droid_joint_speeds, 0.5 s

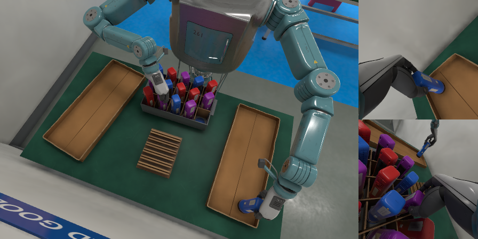R joints 64 48 -65 130 53 -70 29, 420 -106 936, 2 -1 -100, 69 73 1, 23, tips 16 21 124, 16 72 125, 7 45 63. L joints 92 36 -91 44 82 -47 8, 709 381 936, 0 6 -100, -100 4 0, 23, tips 15 -21 124, 15 -73 125, 7 -44 68. Torso joints 293. Base. Camera 777 69 1642, -37 -9 -93, -34 94 5

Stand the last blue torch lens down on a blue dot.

[0.13, -0.01, 0.07, 0.04, 0.15, -0.12, 0.03, 0.70, -0.002, -0.018, 0.002, 0.000, 0.018, 0.002, 0.000, 0.000, 0.000, 0.32, 0.23, -0.07, 0.50, 0.13, -0.29, 0.00, 0.93, 0.000, -0.010, -0.002, 0.000, 0.010, -0.002, 0.000, 0.000, -0.008, -0.001, 0.000, 0.000, 0.000]
